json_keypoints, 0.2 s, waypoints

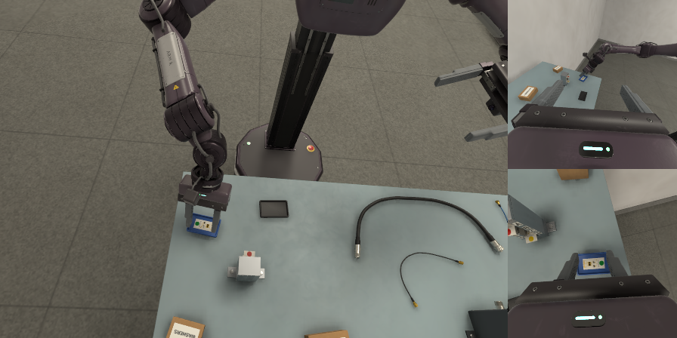R 629 -332 900, 48 -8 -87, -16 -99 0, 52. L 492 124 1228, 17 -94 -30, -97 -21 9, 110. Camera 834 -266 1542, -50 8 -86, -3 99 10
{"right": {"points": [571.0, -322.7, 1004.7, 635.0, -296.5, 900.2, 623.2, -367.8, 900.1]}, "left": {"points": [471.7, 236.4, 1263.1, 429.1, 110.1, 1233.4, 555.7, 137.1, 1221.6]}}

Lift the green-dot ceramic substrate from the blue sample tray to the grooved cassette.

{"right": {"points": [571.9, -322.2, 993.6, 635.8, -296.1, 889.0, 624.0, -367.4, 888.9]}, "left": {"points": [471.9, 236.5, 1262.9, 429.4, 110.3, 1233.3, 556.0, 137.3, 1221.5]}}
